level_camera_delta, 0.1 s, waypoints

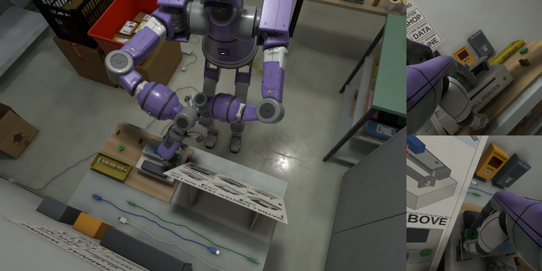R -181 976 386, 0 100 0, -78 0 -63, 14, tips 16 27 125, 15 66 126, 7 45 63, -10 43 56. L -199 1034 496, -36 85 -38, 58 53 62, 60, tips 15 -10 124, 24 -84 125, 7 -85 125, -10 -40 66. Base. Camera 1086, -5 89 45, 100 6 0

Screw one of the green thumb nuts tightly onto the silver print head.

R499500500500429499504t499496500i500503500m500499501r500500501 L500500499501500499499t500500500i500500500m500501500r500500500 B499499500
